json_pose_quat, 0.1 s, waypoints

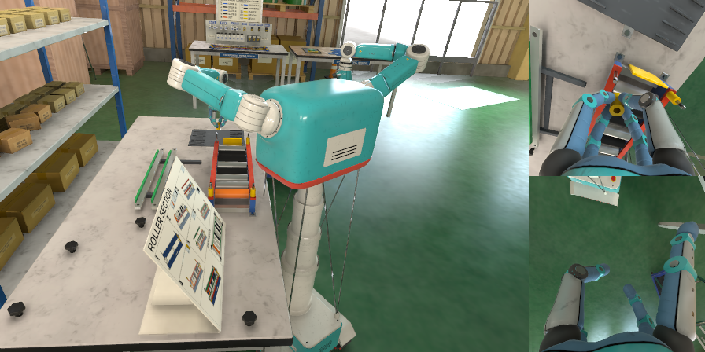R 277 -422 1140, 1 0 -100, 84 -54 1, 32, tips 0 -23 123, 92 0 112, 0 23 123, -94 0 111. L 502 128 1016, 0 0 -100, 58 -82 0, 13, tips 0 13 123, 12 0 123, 0 -13 123, -13 0 123. Base. Camera -772 866 1586, 68 -55 -49, -60 -80 6
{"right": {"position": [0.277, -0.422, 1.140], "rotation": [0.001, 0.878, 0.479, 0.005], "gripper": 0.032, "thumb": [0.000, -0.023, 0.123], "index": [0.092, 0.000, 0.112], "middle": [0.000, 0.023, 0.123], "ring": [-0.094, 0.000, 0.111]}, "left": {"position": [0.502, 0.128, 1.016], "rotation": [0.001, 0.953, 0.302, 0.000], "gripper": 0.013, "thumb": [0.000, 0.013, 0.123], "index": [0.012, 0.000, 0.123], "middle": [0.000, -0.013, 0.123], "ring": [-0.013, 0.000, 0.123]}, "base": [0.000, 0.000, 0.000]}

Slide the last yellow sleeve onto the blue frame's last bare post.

{"right": {"position": [0.278, -0.422, 1.140], "thumb": [0.000, -0.022, 0.123], "index": [0.096, 0.000, 0.108], "ring": [-0.097, 0.000, 0.108]}, "left": {"position": [0.518, 0.128, 1.005], "rotation": [0.002, 0.954, 0.300, 0.000], "gripper": 0.001, "thumb": [0.000, 0.002, 0.117], "index": [-0.004, 0.001, 0.113], "middle": [-0.001, 0.002, 0.115], "ring": [0.003, 0.001, 0.115]}}
